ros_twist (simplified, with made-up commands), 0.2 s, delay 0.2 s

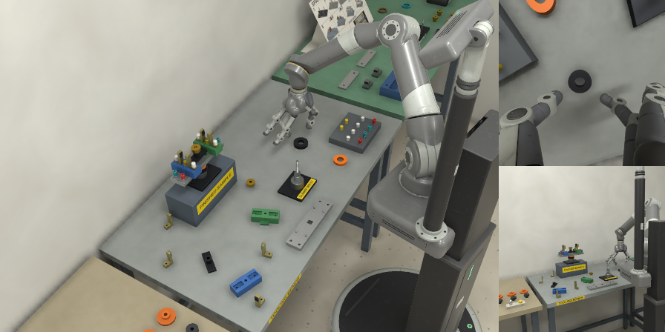R 624 -69 79, 0 0 -100, 32 95 0, 68, tips 0 -47 176, 30 116 165, 0 44 178, -30 125 156. Base. Camera -455 1213 1494, 53 -49 -69, -72 -69 -6

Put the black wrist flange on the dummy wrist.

twist: {linear: {x: -0.032, y: -0.009, z: -0.089}, angular: {x: 0.00, y: 0.00, z: 0.00}}
gripper: {position: 0.068}
thumb: {thumb_x: 0.000, thumb_y: 0.000, thumb_z: 0.000}
index: {index_x: 0.000, index_y: 0.007, index_z: -0.002}
middle: {middle_x: 0.000, middle_y: 0.000, middle_z: 0.000}
ring: {ring_x: 0.000, ring_y: 0.000, ring_z: 0.000}
cmd_vel: {linear: {x: 0.000, y: 0.000}, angular: {z: 0.00}}
